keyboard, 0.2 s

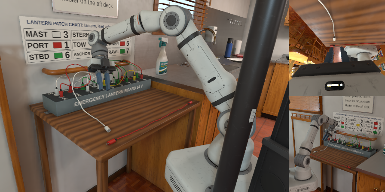R -154 246 775, 23 82 -53, 78 17 60, 22. Base. Camera 392, 2 33 94, 100 -6 0

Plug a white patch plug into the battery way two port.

> d2 f24 s25 k3 e4 l6
